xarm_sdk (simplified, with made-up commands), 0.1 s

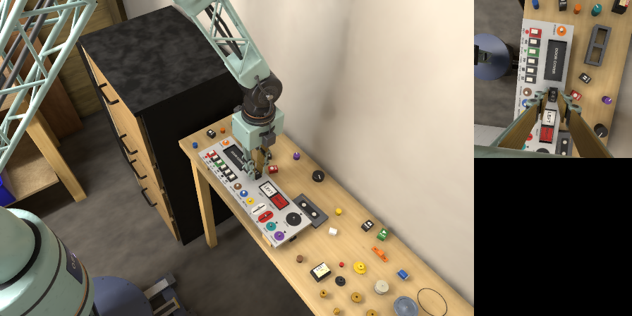R 733 -87 65, 0 1 -100, 100 3 0, 26. Base. Camera 331 -625 947, 33 54 -78, 84 -55 -2
arm.set_servo_cartesian([732.7, -87.0, 65.1, -179.8, -0.4, 91.5])
arm.set_gripper_position(127)
base.move(0.0, 0.0, 0.0)

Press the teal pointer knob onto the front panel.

arm.set_servo_cartesian([732.2, -86.6, 66.6, -179.8, -0.3, 91.5])
arm.set_gripper_position(152)
base.move(-0.1, 0.0, 0.0)
